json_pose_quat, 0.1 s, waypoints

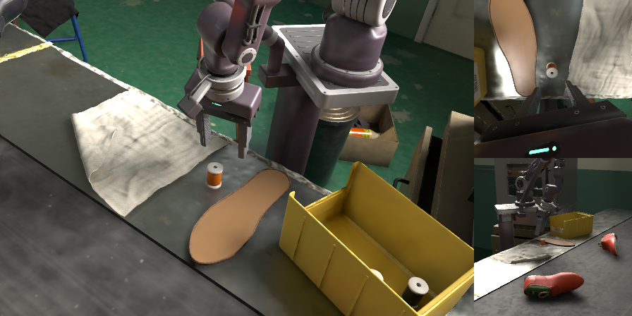R 140 -220 864, -22 17 -96, -61 -79 0, 60. Camera 756 -446 1380, -71 29 -64, 29 95 11
{"arm": {"position": [0.140, -0.220, 0.864], "rotation": [0.047, -0.937, 0.320, 0.132], "gripper": 0.060}}

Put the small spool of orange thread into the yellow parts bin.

{"arm": {"position": [0.168, -0.250, 0.860], "rotation": [0.047, -0.937, 0.319, 0.131]}}
